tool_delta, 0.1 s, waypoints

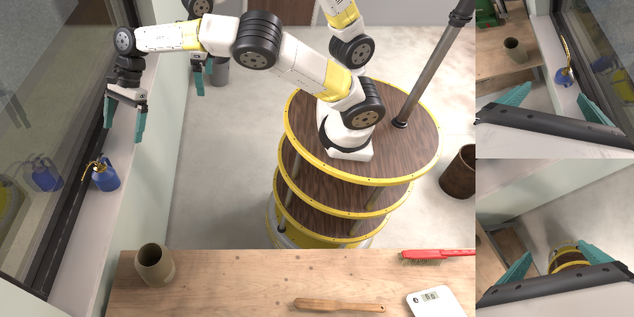R -109 635 855, 0 100 0, 16 0 99, 110. L -345 664 645, -25 87 -43, -86 0 50, 110. Camera 986, 0 78 63, 100 -1 0

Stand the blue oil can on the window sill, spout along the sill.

R500500501500500500500 L497494497500499499500
